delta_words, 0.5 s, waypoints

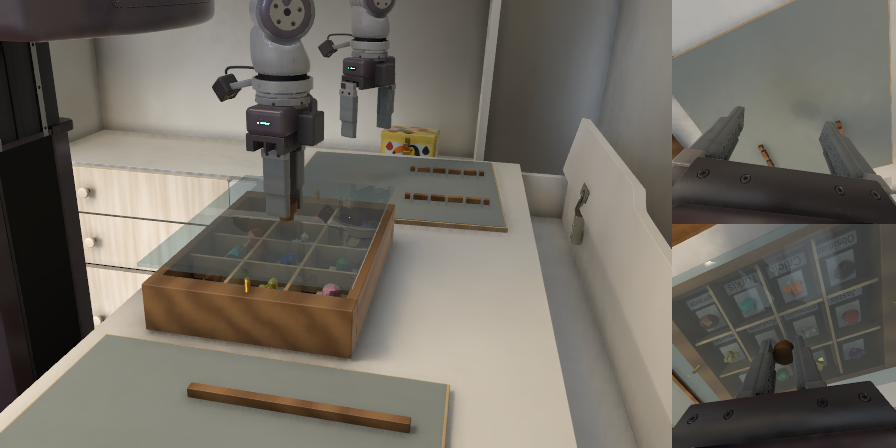R -57 256 718, 1 100 0, 38 0 93, 25. L 62 248 1121, 0 100 0, 65 0 76, 94. Base. Camera 361, 1 37 93, 100 -2 0

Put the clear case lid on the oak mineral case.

R right 1 down 4 away 1 tipleft 1 close 25 L right 0 tipaway 0 B500500500
